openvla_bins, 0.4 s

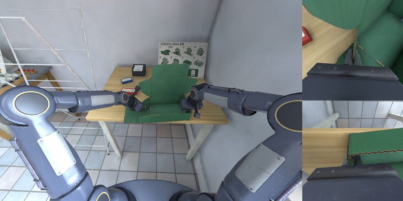R 222 70 700, -2 50 87, -100 4 -4, 10. L -45 38 733, 50 22 84, 67 52 -54, 4. Base. Camera 1347, 0 -73 -68

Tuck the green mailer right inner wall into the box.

124 115 118 122 126 128 20 129 128 129 128 128 128 11 128 128 128
